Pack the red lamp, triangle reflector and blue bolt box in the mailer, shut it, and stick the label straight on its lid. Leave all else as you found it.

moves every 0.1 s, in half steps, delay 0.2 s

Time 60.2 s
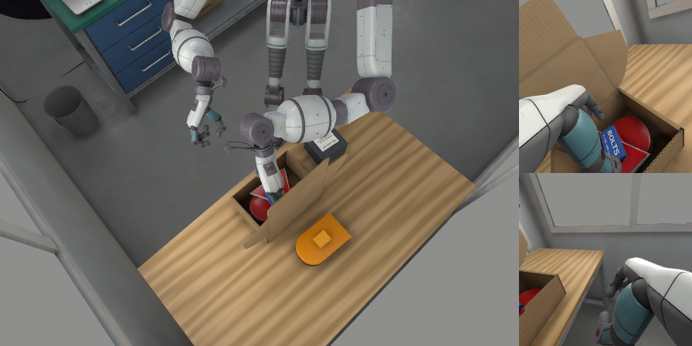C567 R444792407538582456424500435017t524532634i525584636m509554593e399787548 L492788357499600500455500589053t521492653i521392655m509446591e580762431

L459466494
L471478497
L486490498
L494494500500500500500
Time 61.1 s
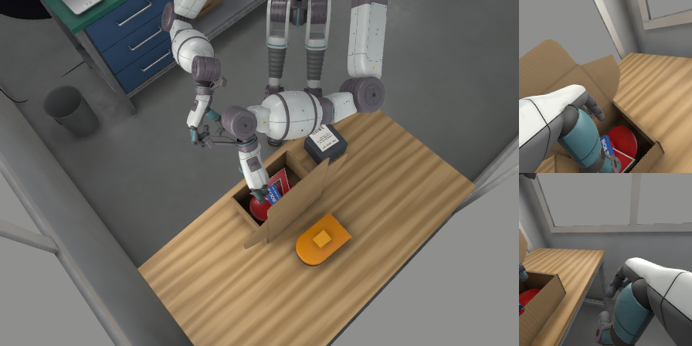C567 R444792407538582457424500435017t524532634i525584636m509554593e399787548 L483779356500600500455500589052t521492653i521393655m509446593e571758428

L554462537491492511500e577496497
L571452548489490517500e592500503
L579444556488490519500e593512516
L584444558488490519500e599502517
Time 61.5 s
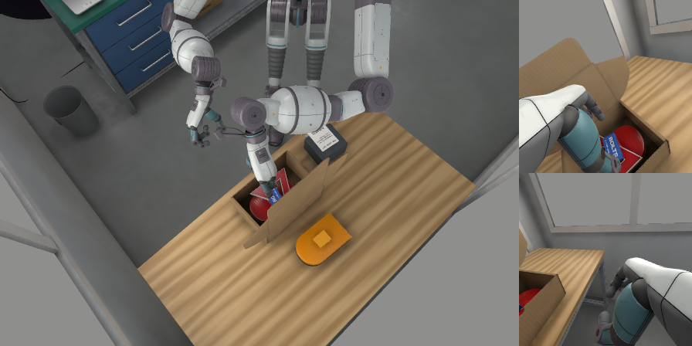C567 R444792407538582457424500435017t524532634i525584636m509554593e399787548 L491773362493600494451502587052t521492653i521393655m509446593e585758428

L584440558488488519500e613468503
L587438553488488519500e622446498
L587440551488488519500e616452506
L590440543487488521500e604472521
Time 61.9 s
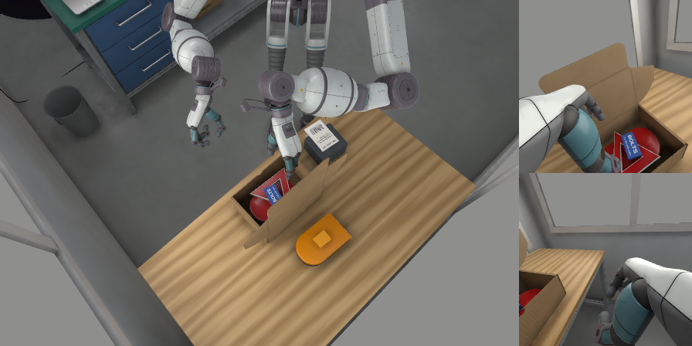C567 R444792407538582456424500435017t524532634i525584636m509554593e399787548 L507761374481596482444504583052t521492653i521393655m509446593e608754431

L593440536487488521500e597488533
L597446522487488521500e596496546
L600452508485488520500e598494555
L605464491485488520500e605492565
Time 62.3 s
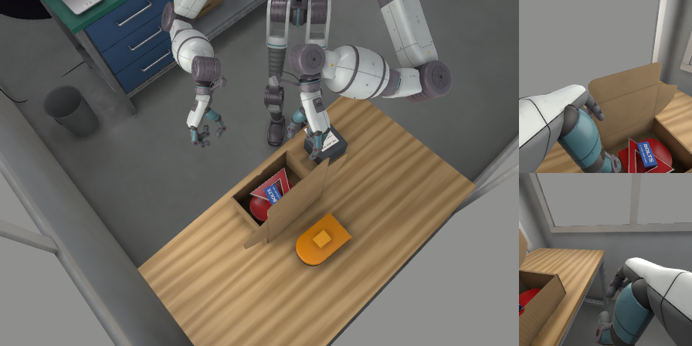C567 R444793407538582457424500435017t524532634i525584636m509554593e399787548 L525749382469590470437504578052t521492653i521393655m509446593e628751438

L607476477485488520500e606492574
L606486463485488520500e604488579
L602492455485488520500e597484581
L593500458489490517500e581484576
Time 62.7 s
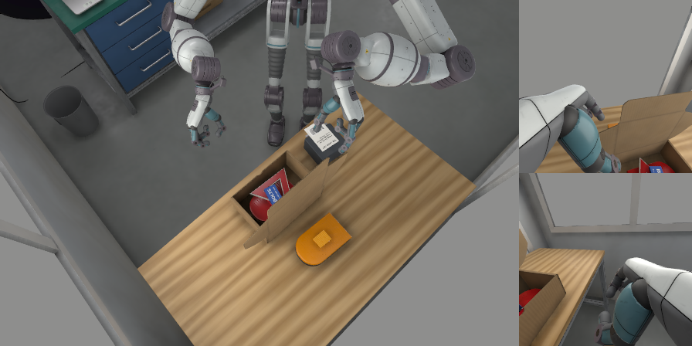C567 R444792407538582457424500435017t524532634i525584636m509554593e399787548 L546741379460581458430503572052t521492653i521393655m509446593e649749453

L578504463489492515500e566486566
L556502473491494511500e545488549
L535504482493496506500e528492531
L516498492
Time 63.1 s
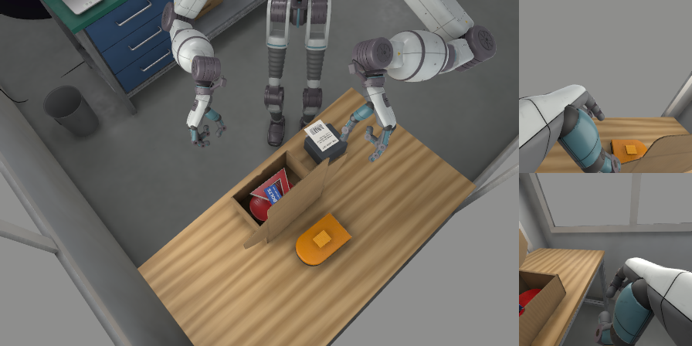C567 R444792407538582457424500435017t524532634i525584636m509554593e399788548 L564741371454573449426500567052t521492653i521393655m509446593e663746466

hold
L500502500500498500500
hold
hold
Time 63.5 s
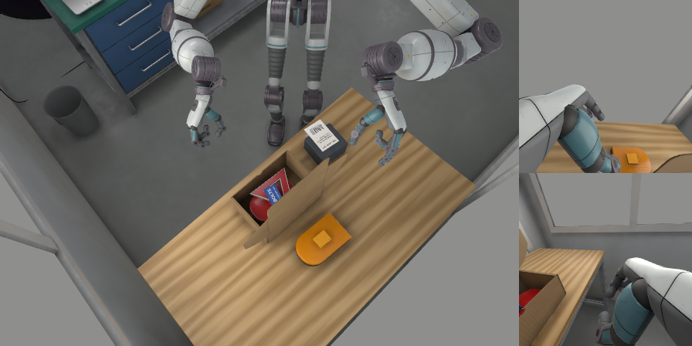C567 R444792407538582457424500435017t524532634i525584636m509554593e399787548 L567741369453571447425500566052t521492653i521393655m509446593e665745468

hold
B500499501
B500497503
B500494505
B500491507
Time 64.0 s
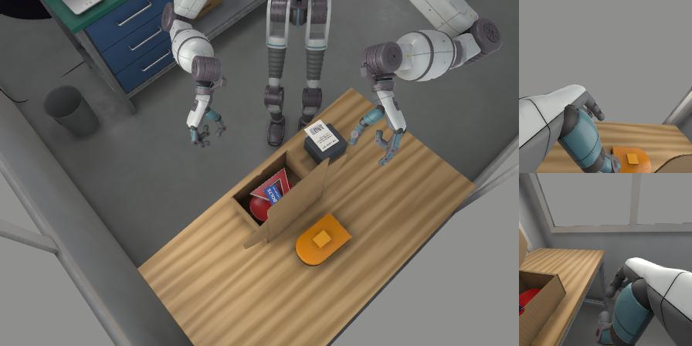C567 R444792407538582457424500435017t524532634i525584636m509554593e398787548 L567741369454571447424500565052t521492653i521393655m509446593e664745468

B499488509
B499486511
B499484513
B500482516
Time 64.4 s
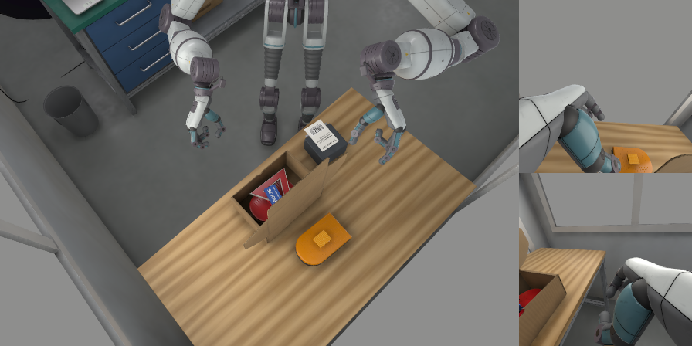C567 R443792406539582457426500433017t524532634i525584636m509554593e394787545 L567741371455571446423500564052t521492653i521393655m509446593e662745473

B499480518
B499477519
B499475520
B499473523
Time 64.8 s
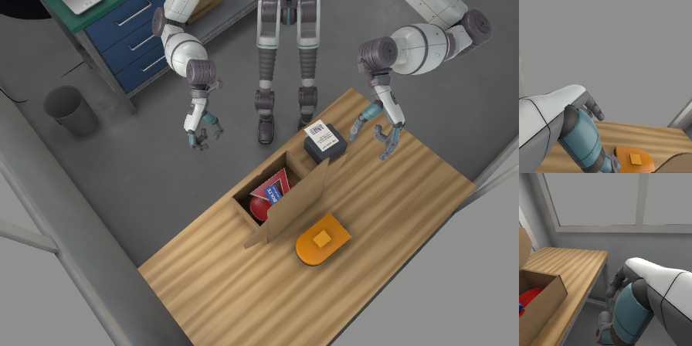C567 R442792403541582459429500430017t524532634i525584636m509554593e386787540 L567741374457571444420500560052t521492653i521393655m509446593e657745481

B499471525
B499469526
B500467527
B500466528
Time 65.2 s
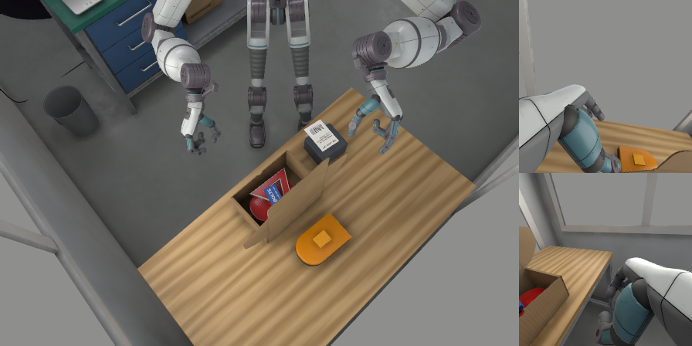C567 R440792400543582462434500425017t524532634i525584636m509554593e375787532 L567741379461571441416500555052t521492653i521393655m509446593e649745491

B499464530
B499463531
B499462532
B499461533
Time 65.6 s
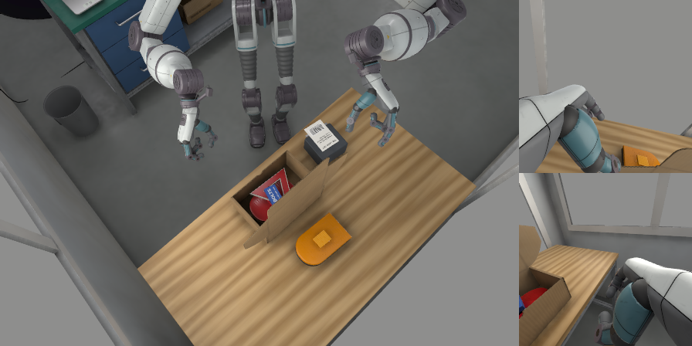C567 R438793395546582466440500420017t524532634i525584636m509554593e362787521 L566741384466571438412500548052t521492653i521393655m509446593e639745503

B499459534
B499458535
B499458535
B499458535
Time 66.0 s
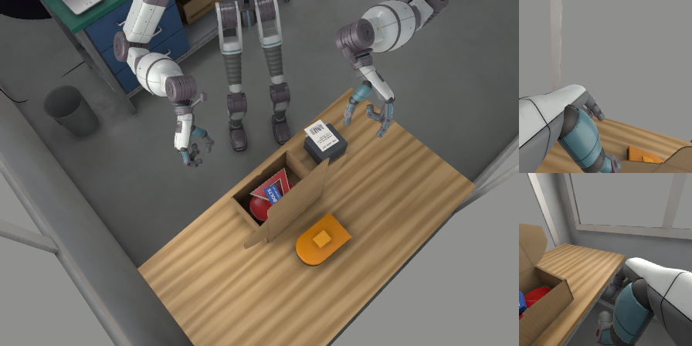C567 R436792390549582470447500415017t524532634i525584636m509554593e352787511 L566741390471571435408500540052t521492653i521393655m509446593e630745513

B499457536
B499457536
B500457536
B500457536
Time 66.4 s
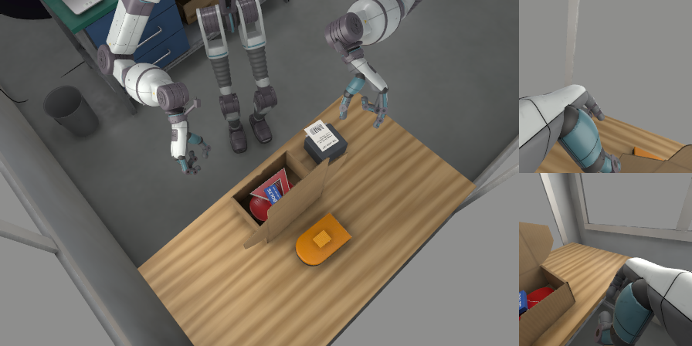C567 R435792383552582475457500410017t524532634i525584636m509554593e336787492 L563741398479571432404500530052t521492653i521393655m509446593e611745529

B499457536
B499458535
B499458535
B499459534
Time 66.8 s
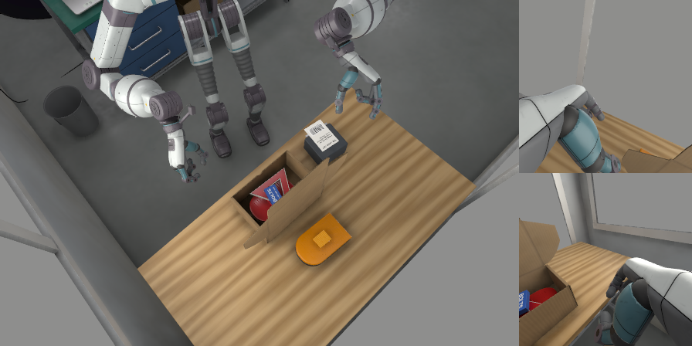C567 R434793376554582481466500406017t524532634i525584636m509554593e325787475 L560741404486571431402500520052t521492653i521393655m509446593e594745540

B499460534
B499461533
B499462532
B499463531
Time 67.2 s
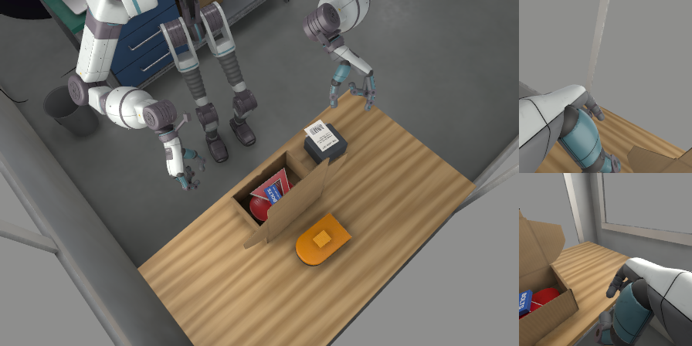C567 R434792370556582486476500403017t524532634i525584636m509554593e316787458 L557741410493571430401500510052t521492653i521393655m509446593e578745548

B499464529
B499466528
B499468527
B500470526
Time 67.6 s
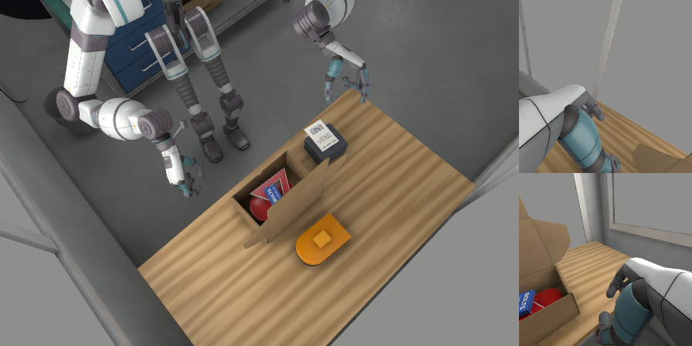C567 R435792365557582491484500401017t524532634i525584636m509554593e309787442 L554741415499571429400500501052t521492653i521393655m509446593e563745554

B500471524
B499473522
B499476520
B499478519
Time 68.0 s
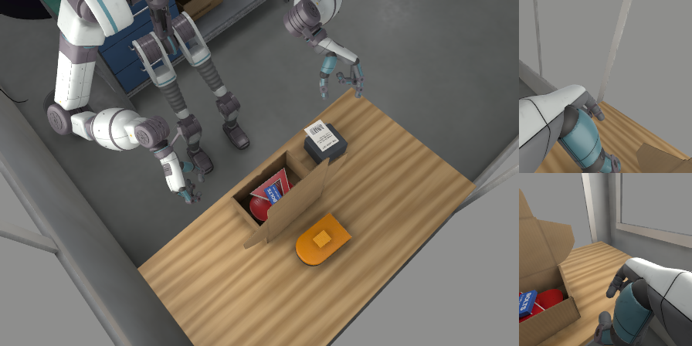C567 R436792360557582495491500400017t524532634i525584636m509554593e305787428 L551741419504571429400500494052t521492653i521393655m509446593e550745558

B499480517
B499482515
B500485512
B500487511
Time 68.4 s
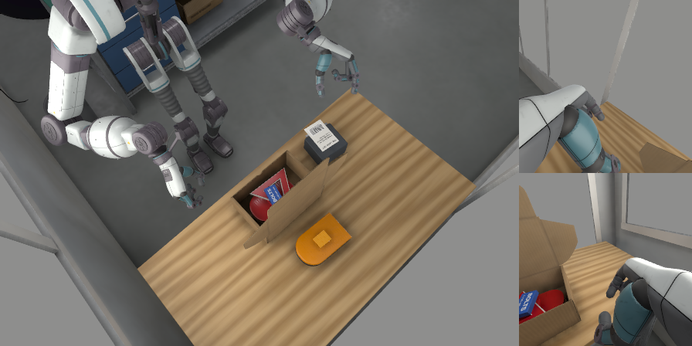C567 R437792357557582498497500400017t524532634i525584636m509554593e302787419 L548741422508571430401500489052t521492653i521393655m509446593e541745561

B500489509
B499492507
B499495504
hold
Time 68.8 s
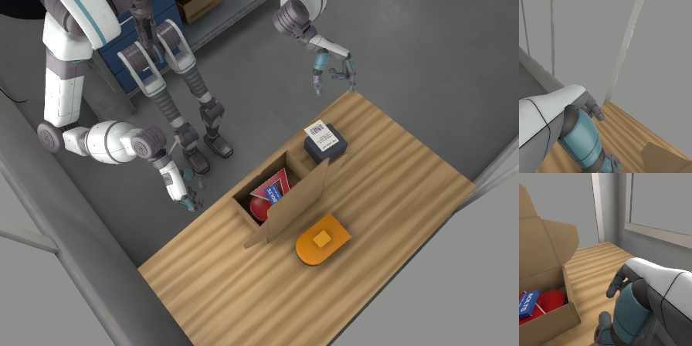C567 R437792355558582500500500400017t524532634i525584636m509554593e301787414 L547741423510571430401500486052t521492653i521393655m509446593e536745562

hold
hold
hold
hold
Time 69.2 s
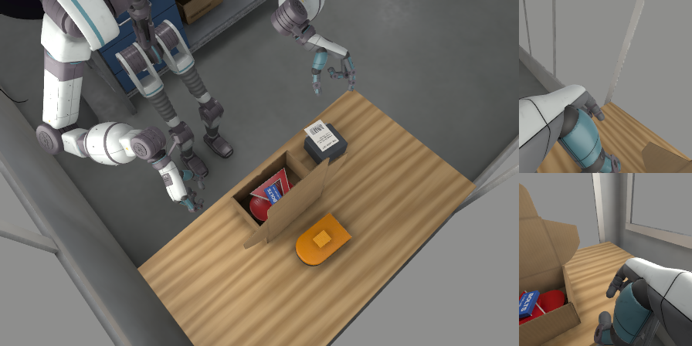C567 R437792355558582500500500400017t524532634i525584636m509554593e301787413 L546741424510571430401500485052t521492653i521393655m509446593e536745562

hold
hold
Rt500497505i498506507
Rt500484516i497520517
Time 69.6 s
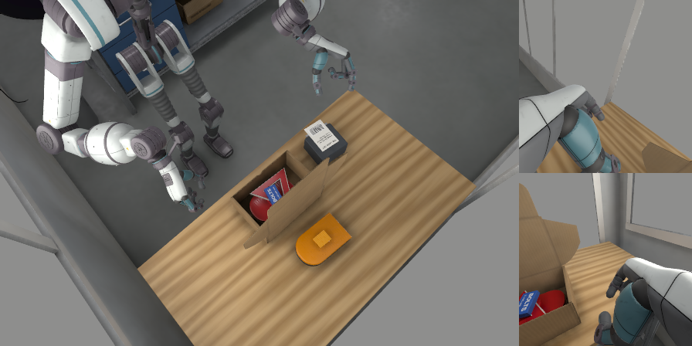C567 R437792355558582500500500400017t524532634i525584636m509554593e301787413 L547741424510571430401500485052t521492653i521393655m509446593e536745562

Rt501467519i496536517
Rt500461513i498537509
Rt498472504i500522502
Rt497486499i501509499
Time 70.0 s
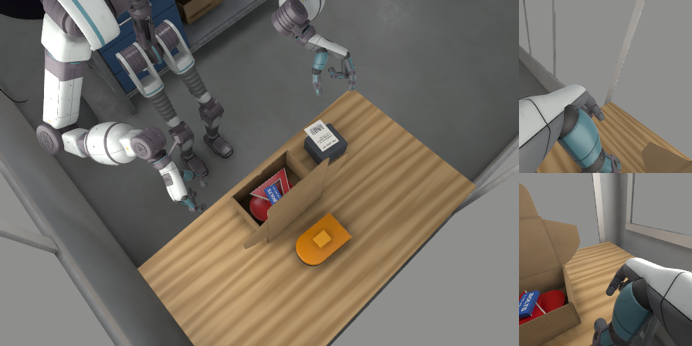C567 R437792355558582500500500400054t525509652i521613654m509554593e301787413 L547741424510571430401500485052t521492653i521393655m509446593e536745562

Rt497494499i500503500
Ri500502499
hold
hold
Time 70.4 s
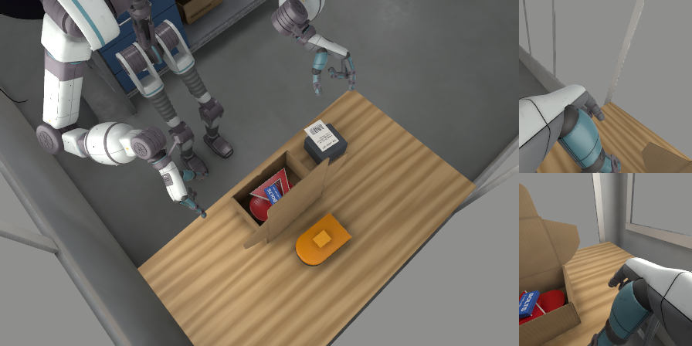C567 R437792355558582500500500400083t522488652i522628653m509554593e301787413 L547741424510571430401500485052t521492653i521393655m509446593e536745562

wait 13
R503494493500498500500t500507501i499490502 L503502493500504500500t500498500i500503500
R508488481501496498500t500511501i499487502 L507506483500508500500t500495500i500506500
R515480467501494498500t500513501i500485502 L512510470500516500500t500491500i500509500
R521474459502490496500t500512500i500488500 L515516459500522500500t500489500i500511500
